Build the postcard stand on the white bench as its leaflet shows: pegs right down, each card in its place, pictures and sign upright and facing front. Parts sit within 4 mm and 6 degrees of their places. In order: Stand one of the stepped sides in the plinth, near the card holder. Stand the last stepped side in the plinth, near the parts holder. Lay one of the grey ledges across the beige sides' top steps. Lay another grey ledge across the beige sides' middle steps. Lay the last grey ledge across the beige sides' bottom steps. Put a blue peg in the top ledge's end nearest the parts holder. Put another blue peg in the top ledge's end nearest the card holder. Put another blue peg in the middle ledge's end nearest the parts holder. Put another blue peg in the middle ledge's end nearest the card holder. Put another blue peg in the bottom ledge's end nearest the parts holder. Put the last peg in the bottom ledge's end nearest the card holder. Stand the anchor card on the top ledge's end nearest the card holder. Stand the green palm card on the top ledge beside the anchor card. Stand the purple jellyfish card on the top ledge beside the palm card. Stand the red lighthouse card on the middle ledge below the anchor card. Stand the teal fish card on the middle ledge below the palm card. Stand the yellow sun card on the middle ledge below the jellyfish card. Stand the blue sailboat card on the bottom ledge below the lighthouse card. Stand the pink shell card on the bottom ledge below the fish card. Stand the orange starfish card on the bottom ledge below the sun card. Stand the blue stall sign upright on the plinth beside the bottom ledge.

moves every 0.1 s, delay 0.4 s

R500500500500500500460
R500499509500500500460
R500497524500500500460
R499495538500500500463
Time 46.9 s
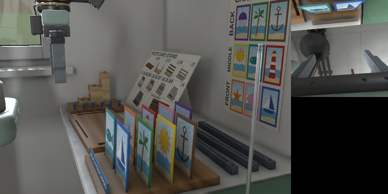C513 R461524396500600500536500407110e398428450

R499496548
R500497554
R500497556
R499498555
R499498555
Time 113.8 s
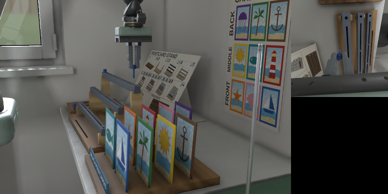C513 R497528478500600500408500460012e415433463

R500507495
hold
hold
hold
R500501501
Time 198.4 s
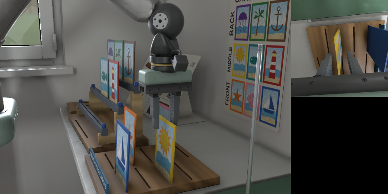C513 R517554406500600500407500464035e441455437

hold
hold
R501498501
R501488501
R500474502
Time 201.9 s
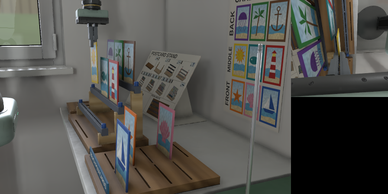C513 R457515519502600491408498460002e392427470

hold
hold
R500501499
R500503500
R500505500
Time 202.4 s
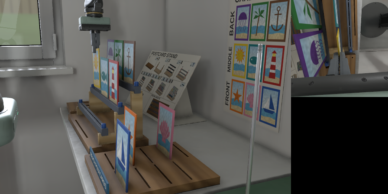C513 R458519524502600491409498459002e395427472

R500506500
R500505501
R499503502
R499503502
R501503500501500501500
R502504498503500501500
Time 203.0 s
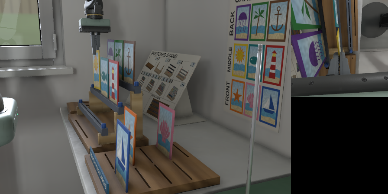C513 R458521524502600491409498459002e396428472

R502504497503500501500
R501503497503500501500
R501503497
R502503496502500501500
R502504497503500501500
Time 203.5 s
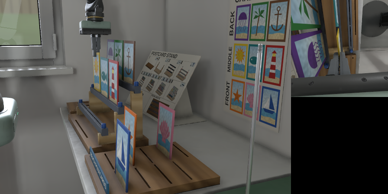C513 R458523524501600494409498459002e396428472

R502504497
R501503498501500500500
R501501499501500500500
hold
R500501500
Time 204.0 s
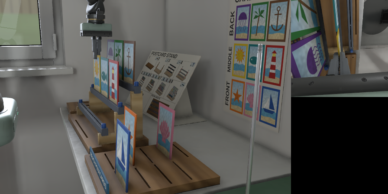C513 R459525522499600498409498459002e396428471

R500501500500500500533
hold
hold
hold
hold
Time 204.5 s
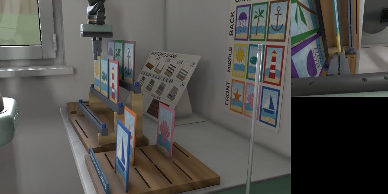C513 R459526521498600499409498459004e396428471

R500490500
R500476500
R501463501
R502455501499500502500
R509457504
R519465508499500502500
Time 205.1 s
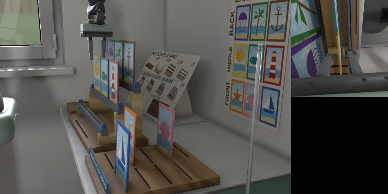C513 R459523521498600499409498459035e394427470

R525478512499500502500e528507506
R528491513499500502500
R523502510
R512510506
R504510502
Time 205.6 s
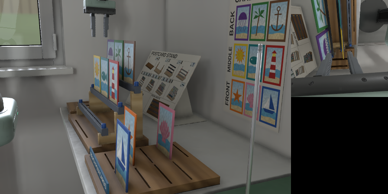C513 R465501524496600498409495459035e398428471

hold
hold
R500501500
R500508500
R499515499
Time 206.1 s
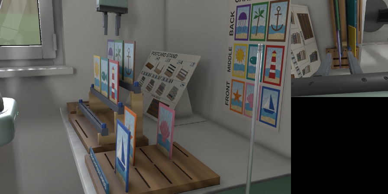C513 R473503528494600497409494459035e406431473

R499517499
R499515500
R500509500
hold
hold
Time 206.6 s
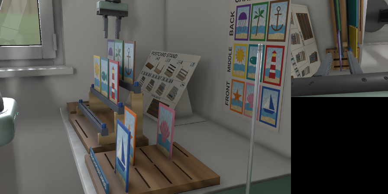C513 R472508527494600497409494459035e407431474

hold
R500500500500501500465
hold
hold
hold
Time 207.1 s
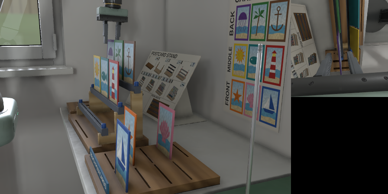C513 R472511527494600497409494459035e407431474

hold
R498499499501500499500
R497498499501500498500
R497498499501500497500
R498500499501500497500
hold
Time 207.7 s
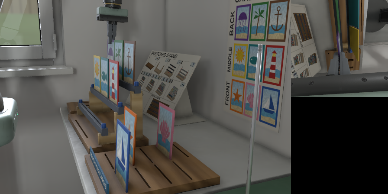C513 R472511527495600498409494460002e406431474

R500501500
R501501500
R500501500
R500501500
hold
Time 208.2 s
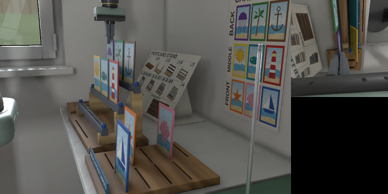C513 R471511527498600499409498460002e404430473

hold
R500501500500500500533
hold
hold
hold
R500494500
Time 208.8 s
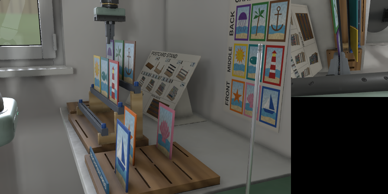C513 R471511527498600499409498460014e404430473

R500484500
R501479493
R501482480
R502488465
R503495454
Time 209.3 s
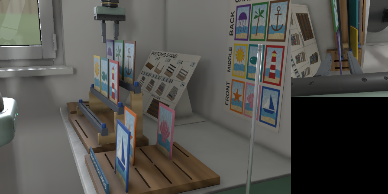C513 R471508527498600499409498460035e403430472

R505500448500501500500
R506504446
R507506447
R507508447500501500500
R507511447
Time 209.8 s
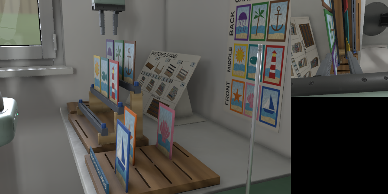C513 R473503507499600499408498460035e394427467

R508512447
R508513448
R508514448500501500500
R509514449
R509515449500501499500
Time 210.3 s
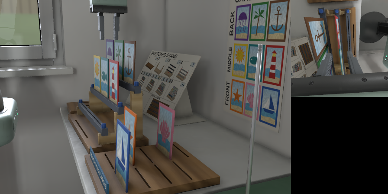C513 R477508477499600500408499461035e392426463

R509516449
R509517450
R509518450499501500500
R509519450
R509520451500501499500e521508481
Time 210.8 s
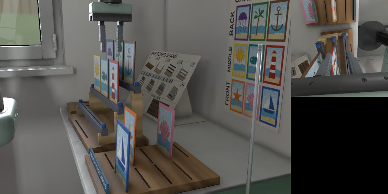C513 R482516449499600500407499462035e398428458

R509521451
R509522451
R510524453
R509526455
R508528459499501500500
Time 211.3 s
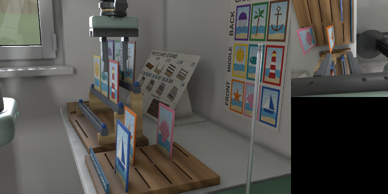C513 R487527421500600500407500464035e410432449

R506527470
R504525484500501499500
R501517494
R500508499
R500501500
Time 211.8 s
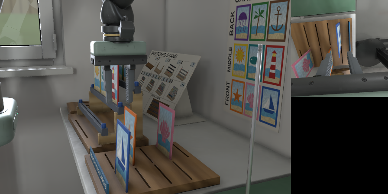C513 R492541398499600500407499464035e423440438

hold
hold
R500508500
R501517500
R501519500
R500515500500499500500
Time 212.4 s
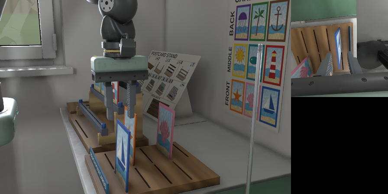C513 R492546397500600500406500465035e425442436

R500509500
hold
hold
hold
R500500500500500500465
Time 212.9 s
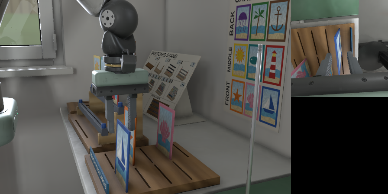C513 R493554397500600500407500464035e428445435

hold
hold
hold
R501494500
R501484500
R499477506500500499500
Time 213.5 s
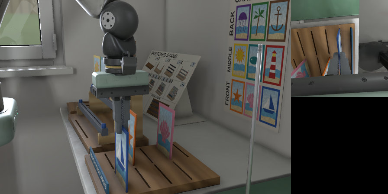C513 R493554397500600500407500464002e428445435

R495475516
R490475526499500500500
R487476535499499500500
R486479542499499500500
R485482544499499500500
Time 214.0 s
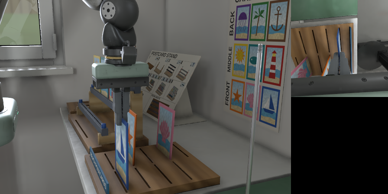C513 R492546399500600500407500464002e423441438

R485484545498499500500
R485486545
R484489546499499501500
R484491546499499500500
R484492547498499500500
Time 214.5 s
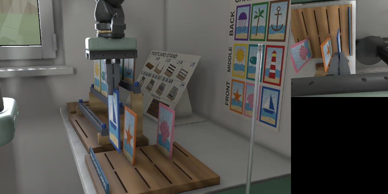C513 R485535420501600497407500463002e409431451

R484494547498499500500
R485497547499499500500
R484499546499499500500
R485502543
R488506538500499500500
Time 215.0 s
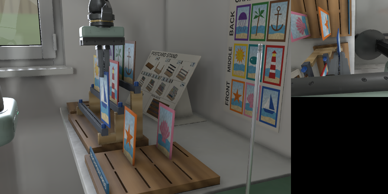C513 R476529445501600494408499461002e395427459

R492510527
R495514514
R498512505500500500500
hold
R500501500
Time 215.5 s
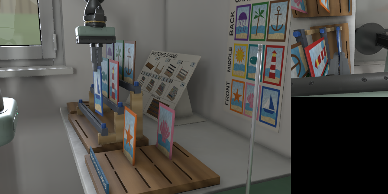C513 R468530468502600492409498460002e390426463

R500500500
hold
R500501500
R500503500499500500500
R500505500
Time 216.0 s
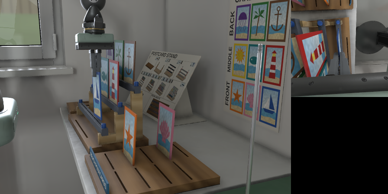C513 R467534471502600492408498460002e391426463

R500506500
R499505500
R499504502
R499503502
R501503499501500501500
R501504498502500501500
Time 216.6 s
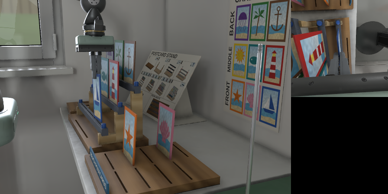C513 R467537471502600491408498460002e393426463

R502504497503500501500
R501503497503500501500
R502503497503500501500
R502504497502500501500
R502504496502500501500
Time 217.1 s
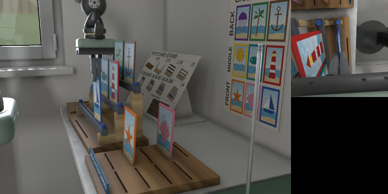C513 R467539471501600493408498460002e395427463

R501504497502500501500
R501502498
R500502499500500500500
hold
hold
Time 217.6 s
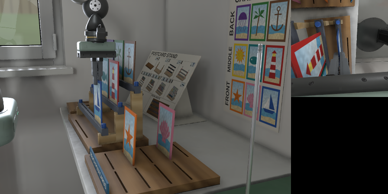C513 R468541469499600498409498460002e397427462

R500500500500500500500
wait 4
R500500500500500500533
hold
hold
hold
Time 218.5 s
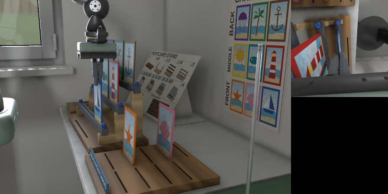C513 R468541468498600499409498459002e397427462

R500495500
R500486500
R502481493
R506483482
R514489471500501500500
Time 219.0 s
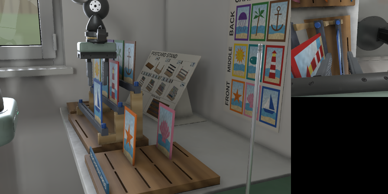C513 R468541468498600499409498459035e397427462

R524493463
R533498461500501500500
R540502465500502499500
R545505472
R548507477500501499500
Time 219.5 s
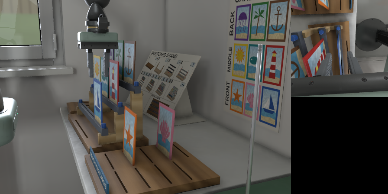C513 R473532459498600499408498460035e397427460

R550510481500502499500
R550511484
R548513487500501499500
R543516490500501499500
R532519493
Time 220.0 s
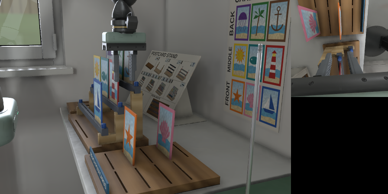C513 R497534443499600500407499462035e420436455

R517519497
R506514499
R501507500
hold
hold
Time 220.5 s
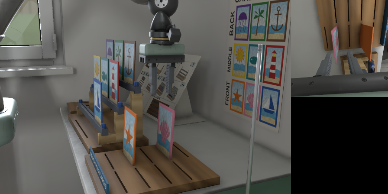C513 R518543437499600500407499464035e438448452

R500508501
R500517501
R500519501
R500515501
R500509500
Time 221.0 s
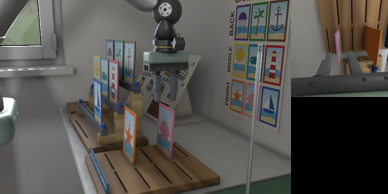C513 R519546437500600500407500464035e439449452

R500503500
hold
hold
R500500500500501500465
hold
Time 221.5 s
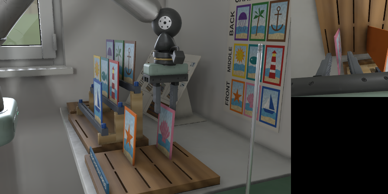C513 R519554437500600500407500464035e441451451

hold
hold
R501493500
R500481500
R498467501e485487498
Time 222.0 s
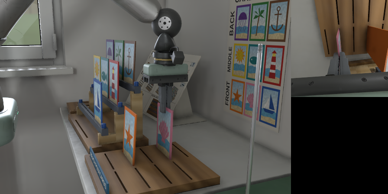C513 R519554437499600500406499465002e441451452

R495456501
R489451501500499500500
R482450503499499500500
R476452505
R471455508499499500500
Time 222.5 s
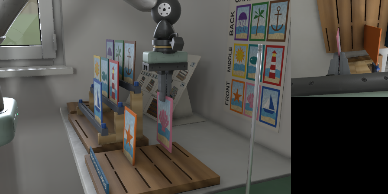C513 R518540437500600500406500465002e436446451

R467459511
R464462515499499501500
R461467518
R459473521499500500500
R457478525499499500500
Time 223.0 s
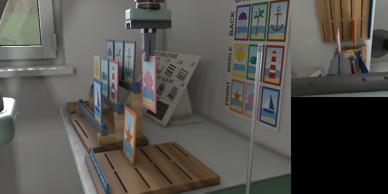C513 R504515441501600498407500463002e416434455

R456484528499499501500
R457490531499499501500
R458497533499499500500
R460504536499499500500
R464510538499500500500
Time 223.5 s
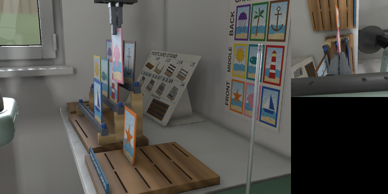C513 R481500453501600496408500462002e391426460

R469517540499500501500
R474524540499499501500
R481531539499499500500
R488537537
R496541532500499500500
